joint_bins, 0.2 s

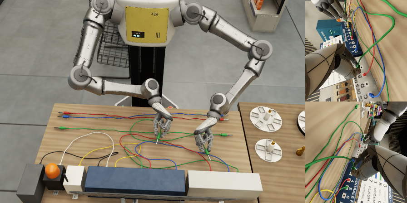R joints 66 25 -96 107 -7 -70 32, 615 87 96, 79 -25 -55, 30 96 -1, 0, tips 17 39 133, 22 62 135, 7 49 68, -11 47 60. L joints 42 71 -74 102 -27 -17 38, 687 307 91, 80 23 -56, -28 96 0, 0, tips 17 -39 133, 17 -63 134, 7 -48 68, -11 -46 60. Torso joints 752. Base. Camera 1385 49 1246, -65 0 -76, -3 100 3

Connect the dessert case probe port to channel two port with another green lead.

136 126 129 100 131 175 124 0 128 128 128 128 127 127 128 128 128 128 128 128 126 120 140 110 121 163 122 0 128 128 128 128 128 128 128 128 128 128 128 128 128 128 128 128
